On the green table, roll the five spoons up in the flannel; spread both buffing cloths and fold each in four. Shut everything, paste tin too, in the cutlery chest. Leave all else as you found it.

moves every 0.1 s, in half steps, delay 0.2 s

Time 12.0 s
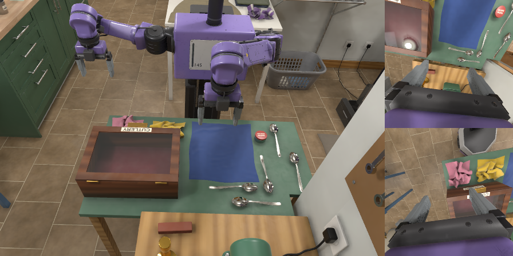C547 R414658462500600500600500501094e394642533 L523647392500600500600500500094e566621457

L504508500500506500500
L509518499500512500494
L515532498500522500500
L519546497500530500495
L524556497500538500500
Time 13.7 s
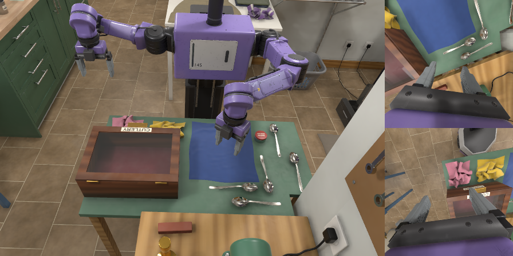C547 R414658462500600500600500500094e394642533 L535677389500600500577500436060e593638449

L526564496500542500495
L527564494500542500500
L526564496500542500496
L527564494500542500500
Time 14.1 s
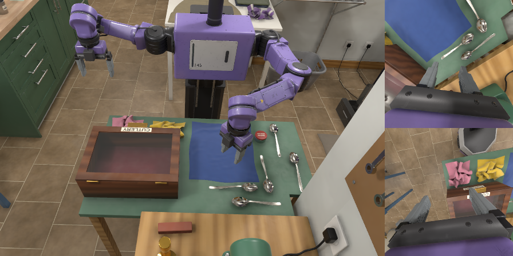C547 R414658462500600500600500500094e394642533 L539687389500600500560500420051e598646448

L527562494500542500495e522550505
L527562494500542500500
L528562496500542500495
L526564496500542500500
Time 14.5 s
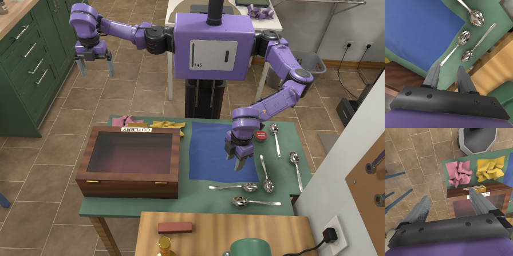C547 R414658462500600500600500500094e394642533 L543697388500600500540500408042e601653448

L526564496499542498497
L524560497500540500500
L522552498500536500500
L519542497500530500500e509532506
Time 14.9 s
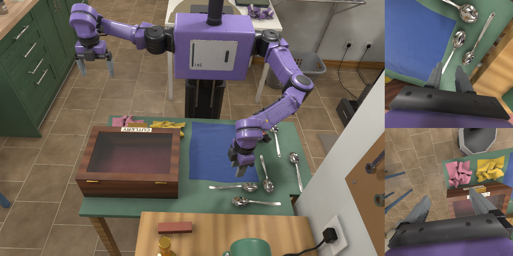C547 R414658462500600500600500500094e394642533 L548707387500600500518500402034e604659449

L515532498500522500500
L509520499
L504512500500506500497
L502504499500502500497
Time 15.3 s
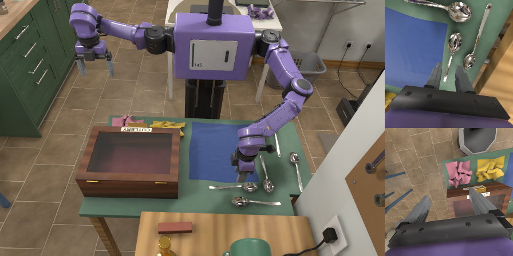C547 R414658462500600500600500500094e394642533 L550714386500600500501500400034e605663450

hold
hold
hold
hold
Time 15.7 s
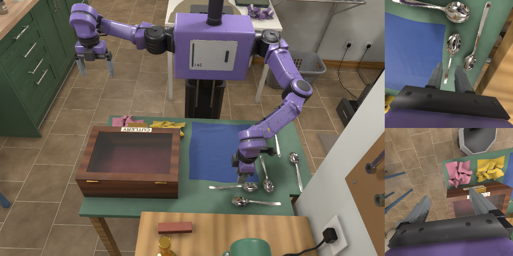C547 R414658462500600500600500500094e394642533 L551715386500600500500500400031e605664450

hold
L500510500
L497522499500500500497
L497540499
L496554498497500499496
L498562497
L498560497e492532505
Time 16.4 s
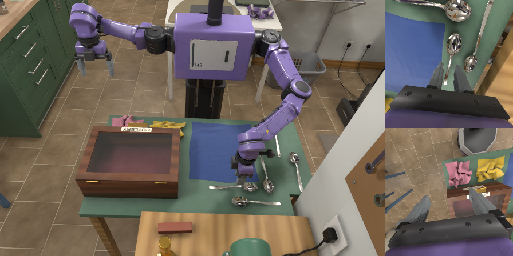C547 R414658462500600500600500500094e394642533 L550720386500600500500500400025e604666450

L497550499
L497540499
hold
L500512500
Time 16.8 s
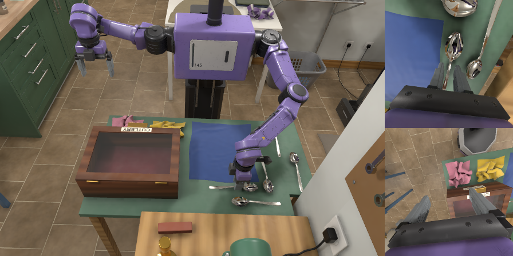C547 R414658462500600500600500500094e394642533 L550728386500600500500500400025e603670451

L500504500
hold
hold
hold
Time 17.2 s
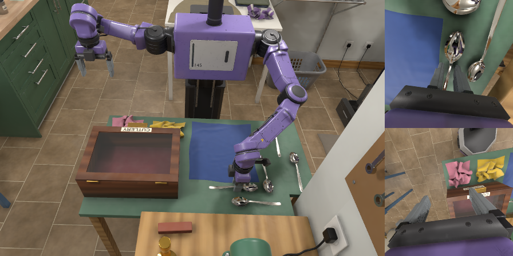C547 R414658462500600500600500500094e394642533 L550730386500600499500499400025e603671451

L500500500500500500474
hold
hold
hold
hold
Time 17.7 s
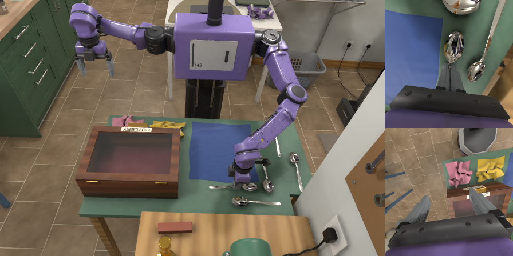C547 R414658462500600500600500500094e394642533 L550730386500600499500499400005e603671451

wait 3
L499484503
L502470506
L500456512
L500452522
L494462539501496502500e529490505
L492474555502494499500e535498511
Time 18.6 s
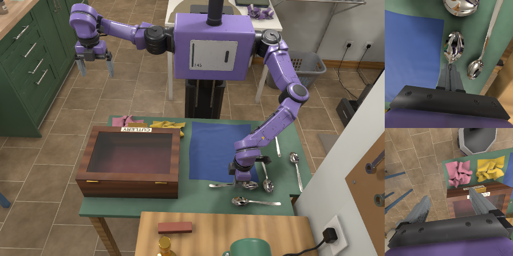C547 R414658462500600500600500500094e394642533 L550726387500600499500499400005e605668451

L485488573503492501500
L484494586502492499500
L480496596503492501500
L479496601503492501500e540496515
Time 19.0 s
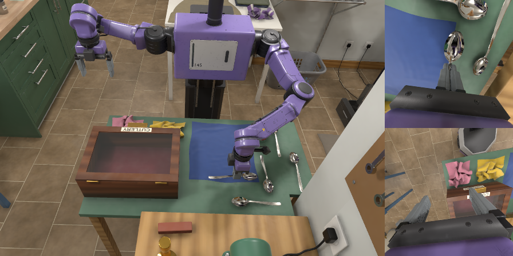C547 R414658462500600500600500500094e394642533 L548721395500600499503499400005e611667453

L480498596503492501500e536500515
L483502589503492501500e524504511
L487514572
L489528557
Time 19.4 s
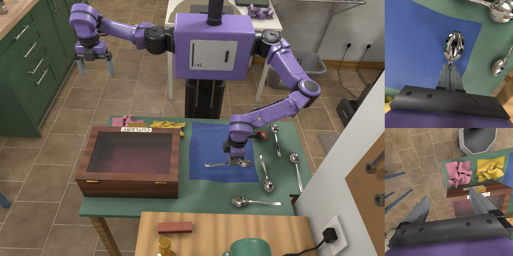C547 R414658462500600500600500500094e394642533 L545721410500600499507499400005e617667455

L491536539
L496536527
L498526515
hold
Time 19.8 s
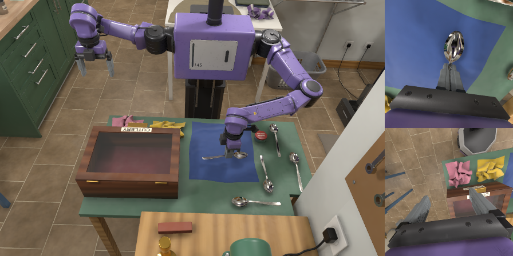C547 R414658462500600500600500500094e394642533 L543725419500600500509500400005e619669456

L499506503
hold
hold
hold
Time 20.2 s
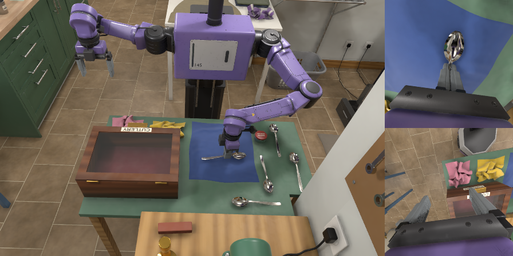C547 R414658462500600500600500500094e394642533 L543727420500600500509500400005e619670457

L500502500500498500500
L500506500
L500510500499498498500
L500510500
hold
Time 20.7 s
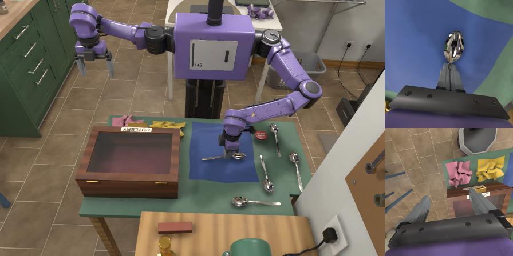C547 R414658462500600500600500500094e394642533 L543728420500600500510500400005e619670457

hold
hold
hold
L500500500500500500512
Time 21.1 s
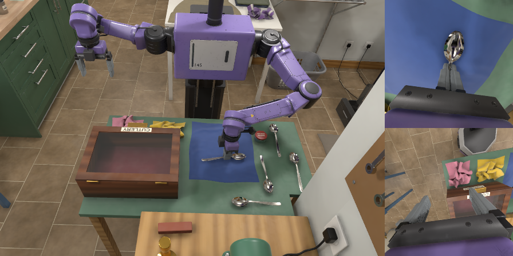C547 R414658462500600500600500500094e394642533 L543729420500600500510500401005e619670457

hold
hold
hold
hold
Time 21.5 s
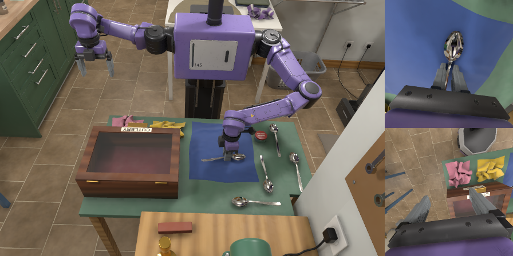C547 R414658462500600500600500500094e394642533 L543729420500600500510500401017e619670457

hold
L500484500e500500500
L500466500
L501448502
L504440502501496502503
L510446505501484502500
L520458509500472500500e522472505
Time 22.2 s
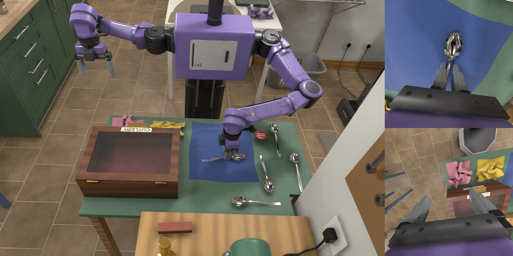C547 R414658462500600500600500500094e394642533 L543724420500600500510500401017e619667456

L531468516500462500500e532480513
L542474521500458500500
L555478527502458499500
L564480533502458499503
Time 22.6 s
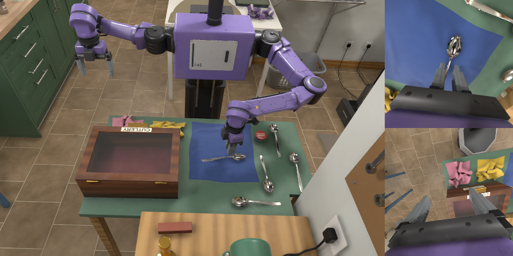C547 R414658462500600500600500500094e394642533 L546717422500600500525500403020e624663458

L570484536502458499500
L575486540500456500500e568482551
L578488540500456500500e567488557
L579490542500456500500
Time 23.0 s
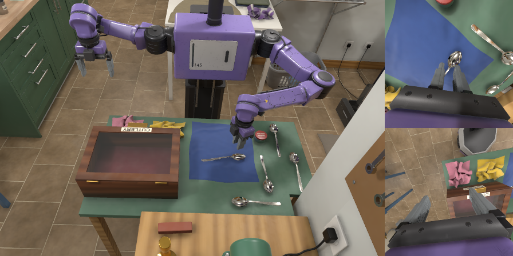C547 R414658462500600500600500500094e394642533 L556714427500600500546500411023e633659464

L576494542503458501500
L572496539503458501503
L569500537502458499500
L565502535502456499500
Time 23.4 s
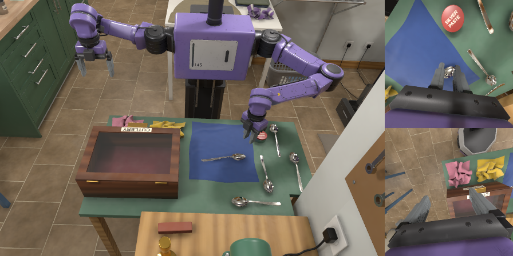C547 R414658462500600500600500500094e394642533 L568712433499600499566500425023e644657474

L562504534502456499500
L560506535502456499500
L560508535500458500500
L560510535500458500500
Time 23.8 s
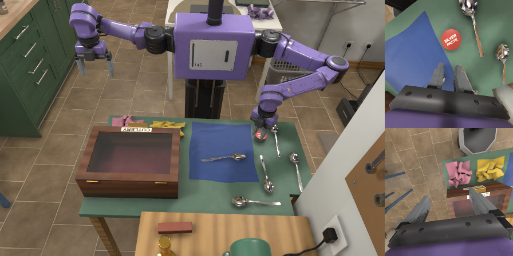C547 R414658462500600500600500500094e394642533 L578713439500600500582500443026e651655484

L559514536500458500500
L559516536502456499500
L558518534502456499500
L558520534502458499500
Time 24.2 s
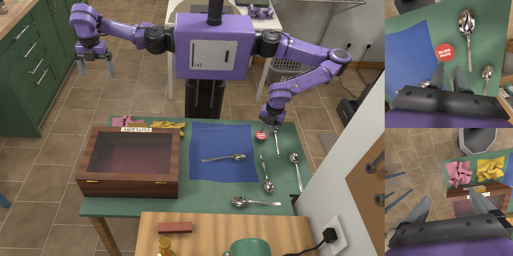C547 R414658462500600500600500500094e394642533 L588714445500600499593500463026e656654496

L554522532500460500500
L550520530500464500500
L539518525500470500500
L530514521500478500500
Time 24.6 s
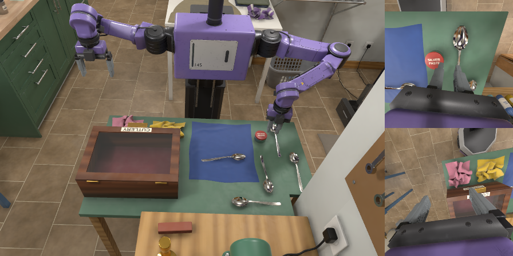C547 R414658462500600500600500500094e394642533 L597717450500600500599500486026e659653507

L519510511500486500500
hold
hold
L501500502
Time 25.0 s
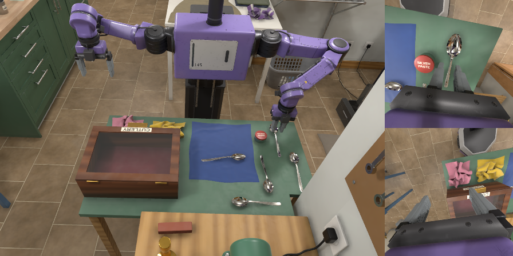C547 R414658462500600500600500500094e394642533 L601720453500600500600500498026e660653512

hold
hold
L500506500
L501514497
L501528494
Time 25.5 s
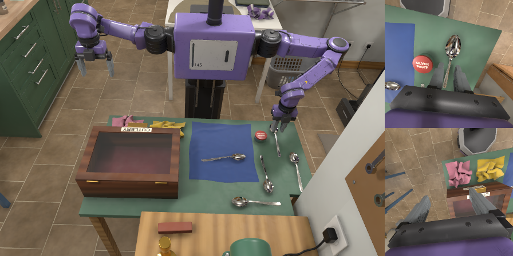C547 R414658462500600500600500500094e394642533 L602720453500600500600500499026e660653513

L501536494502498499497
L502540496
L504540495
L502534496
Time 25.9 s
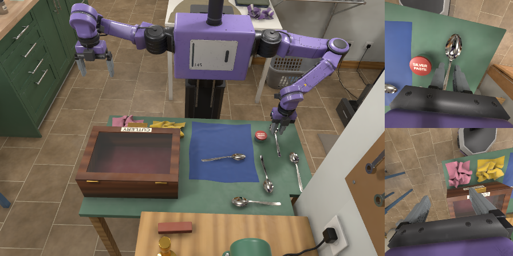C547 R414658462500600500600500500094e394642533 L602725452500600500600500499023e660654511

L502526496
L501516497
hold
hold
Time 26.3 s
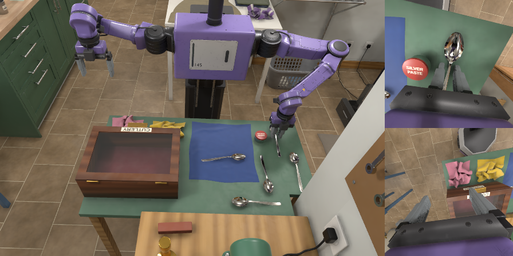C547 R414658462500600500600500500094e394642533 L602730452500600501600500500023e660654509

hold
hold
L500500500500500500476
hold
hold
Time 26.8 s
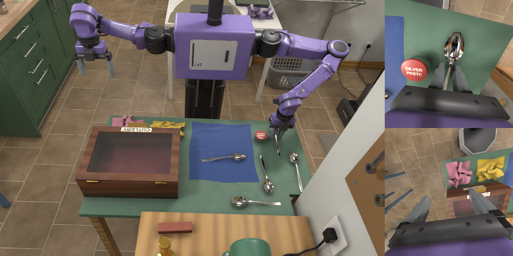C547 R414658462500600500600500500094e394642533 L602730452500600501600500499018e659654509

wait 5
L500482500
L500464500
L497442499
L494432499500502500500
